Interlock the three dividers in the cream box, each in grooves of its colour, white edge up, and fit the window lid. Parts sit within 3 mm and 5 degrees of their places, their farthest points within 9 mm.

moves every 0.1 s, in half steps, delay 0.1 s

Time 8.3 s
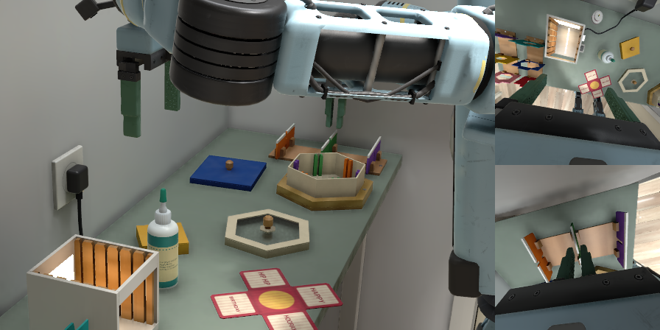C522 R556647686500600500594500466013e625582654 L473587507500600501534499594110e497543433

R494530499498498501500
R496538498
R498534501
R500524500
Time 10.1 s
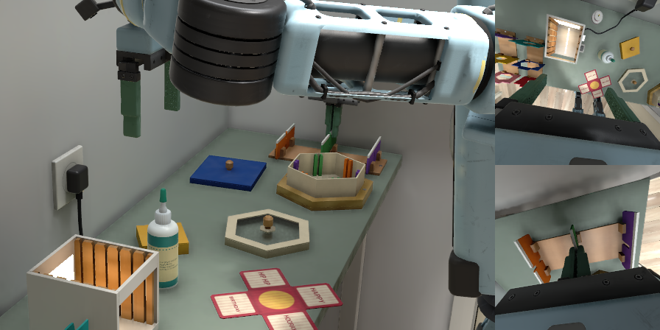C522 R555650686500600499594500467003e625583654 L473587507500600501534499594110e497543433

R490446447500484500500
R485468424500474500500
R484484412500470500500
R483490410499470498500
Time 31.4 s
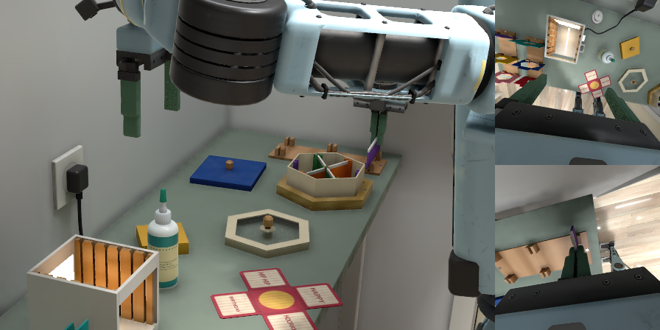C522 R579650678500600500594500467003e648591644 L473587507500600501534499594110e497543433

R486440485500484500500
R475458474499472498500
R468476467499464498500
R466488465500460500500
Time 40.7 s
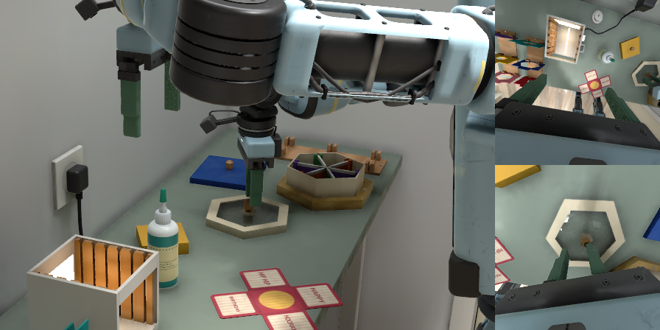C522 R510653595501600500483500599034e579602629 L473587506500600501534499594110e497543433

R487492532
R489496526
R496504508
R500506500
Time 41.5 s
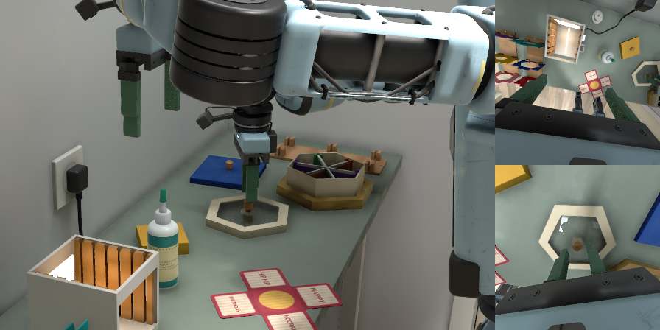C522 R508654599501600500483500599034e579601630 L473587507500600501534499594110e497543433

R500530497
R500526500
R500520500
R500514500
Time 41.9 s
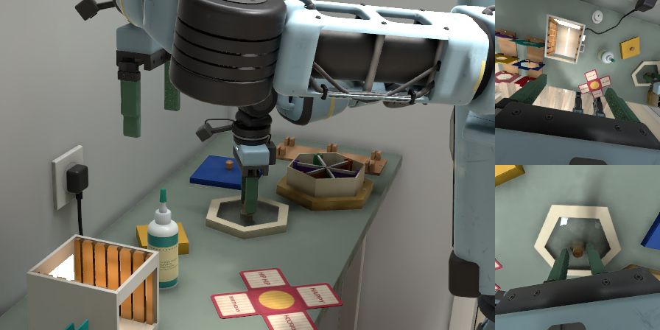C522 R508660599501600500483500599034e579603628 L473587507500600501534499594110e497543433

hold
hold
hold
R500500500500500500466
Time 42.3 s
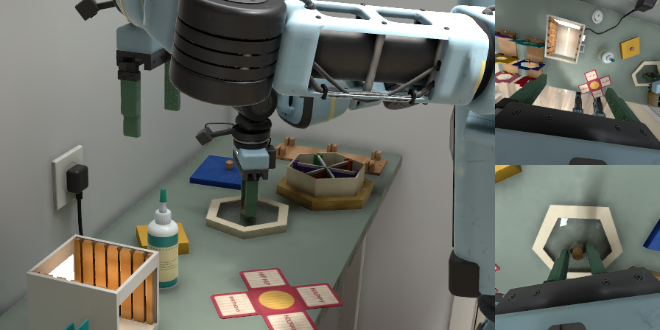C522 R508661599501600500483500599034e579603628 L473587506500600501534499594110e497543433

hold
hold
hold
R500488500
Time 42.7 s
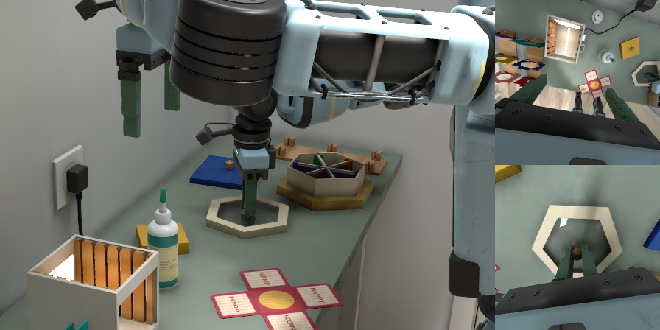C522 R508661599501600500483500599016e579603628 L473587507500600501534499594110e497543433

R500468500
R504440505
R512414513500502500500
R528414527500506500500
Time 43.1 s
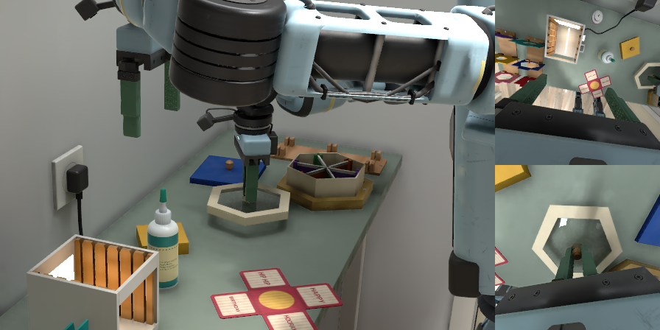C522 R509649600500600500483500599016e580600631 L473587506500600501534499594110e497543433

R549442545500510500500e543474550
R565472559499514498500
R568486564499514498500
R567492562500514500500
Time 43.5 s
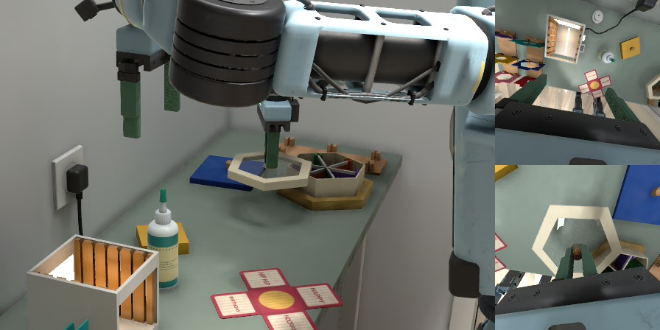C522 R523640613500600500493500600016e592595642 L473587507500600501534499594110e497543433

R569498561500514500500
R569502561499514498500
R567504562500514497500
R559506555502512499500
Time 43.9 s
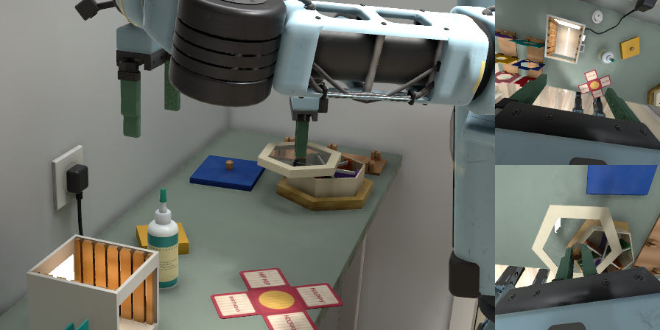C522 R538640626501600500504500600016e609590650 L473587507500600501534499594110e497543433

R546508541500508500500
R526510525500506500500
R510510510
R502506503
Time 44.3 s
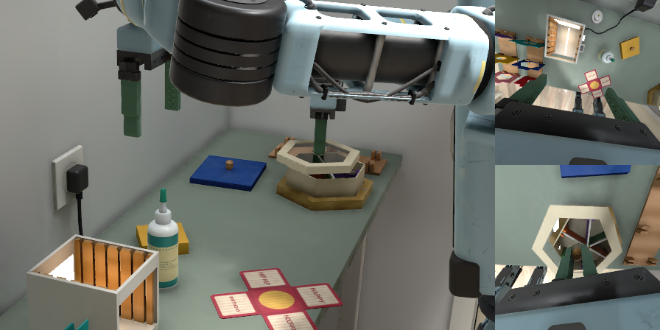C522 R543642631500600500507500600016e617586652 L473587506500600501534499594110e497543433

R500504500
hold
hold
hold
hold
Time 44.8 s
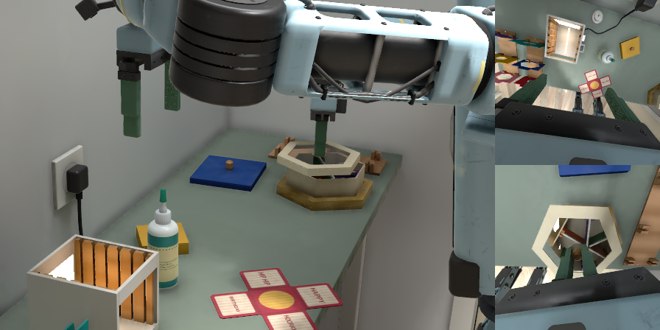C522 R543643631501600500507500600016e617586652 L473587506500600501534499594110e497543433

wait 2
R510502510
R520504520
R521506522
R516506515
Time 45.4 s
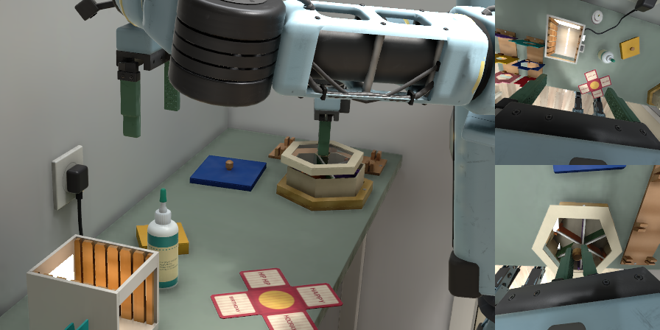C522 R546643634500600500507500600016e620584653 L473587507500600501534499594110e497543433

R509508508500502500500
R504510505
R501510502
R500510500
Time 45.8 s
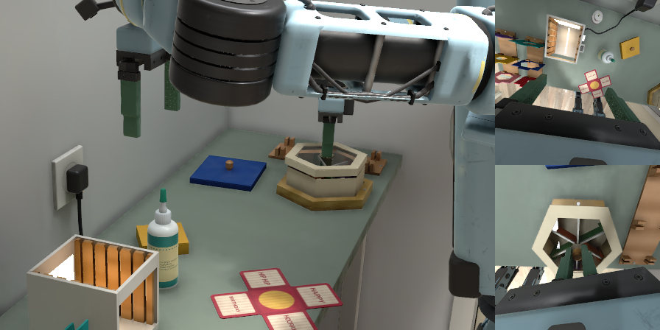C522 R547645635500600500508500600016e622584653 L473587507500600501534499594110e497543433

R500514500
R500516500
R500518500
R500522500
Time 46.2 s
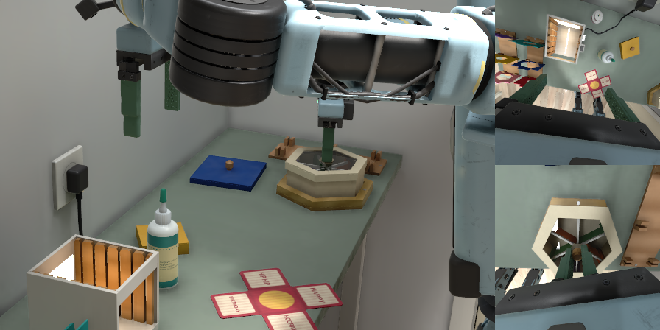C522 R547648635501600500508500600016e621585653 L473587506500600501534499594110e497543433

R500522500
R498518501
R498508501
R498502501
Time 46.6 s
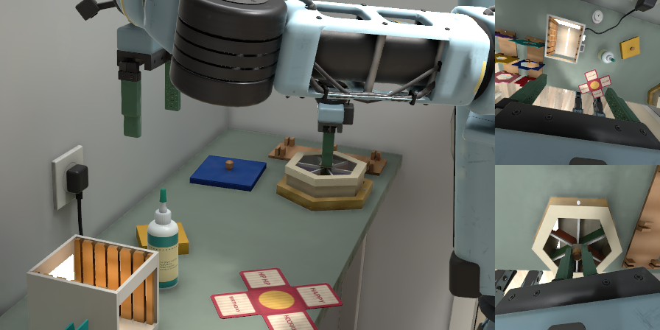C522 R547650635501600500508500600016e621586653 L474587506500600501534499594110e497543433

hold
hold
hold
hold
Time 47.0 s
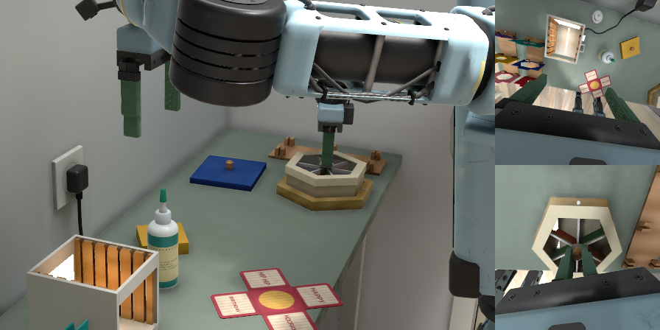C522 R547650635501600500508500600016e621585653 L474587506500600501534499594110e497543433

R498502501500500500524
hold
hold
hold
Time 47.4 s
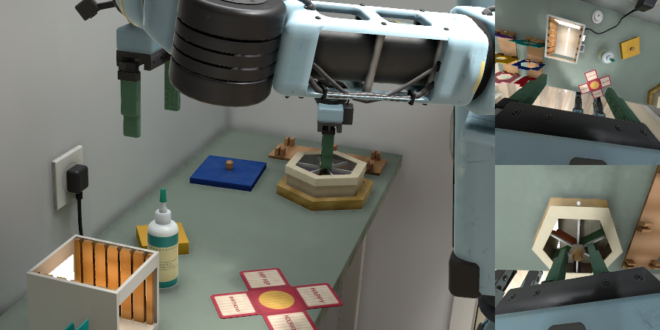C522 R547650635501600500508500600040e621586653 L473587506500600501534499594110e497543433

R502496499
R502476499
R500452500
R498434501
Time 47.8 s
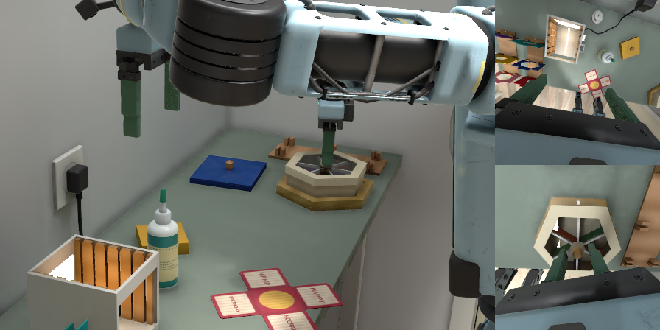C522 R547645635500600500508500600040e622584654 L473587507500600501534499594110e497543433

R499430498
R499440498
R498456501
R500476500
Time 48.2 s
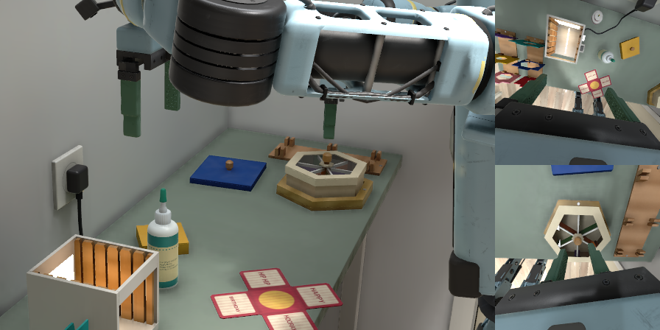C522 R547631635500600500508500600040e621579655 L473587506500600501534499594110e497543433

hold
R500500500
hold
hold
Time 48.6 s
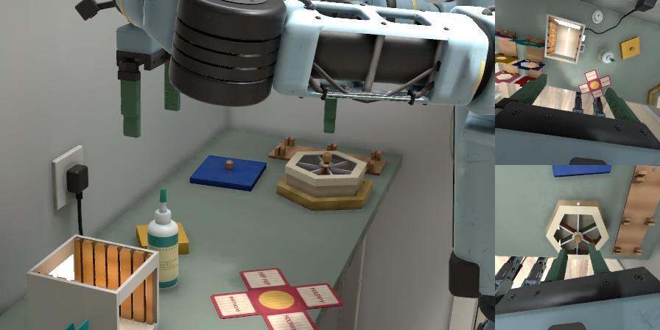C522 R547631635501600500508500600040e621579655 L473587507500600501534499594110e497543433

hold
hold
hold
hold
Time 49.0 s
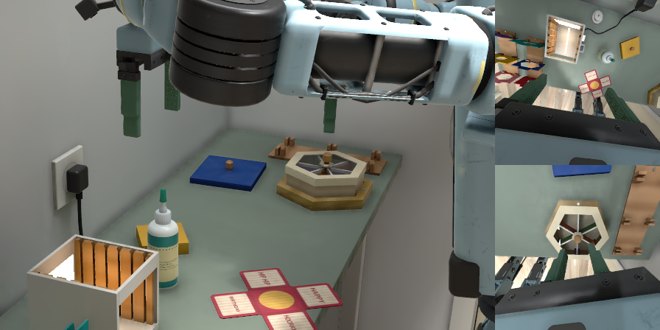C522 R547631635501600500508500600040e621579655 L473587507500600501534499594110e497543433

hold
hold
hold
hold
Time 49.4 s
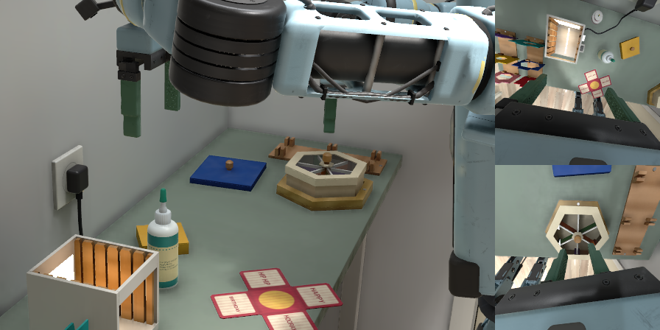C522 R547631635501600500508500600040e621579655 L473587507500600501534499594110e497543433

done
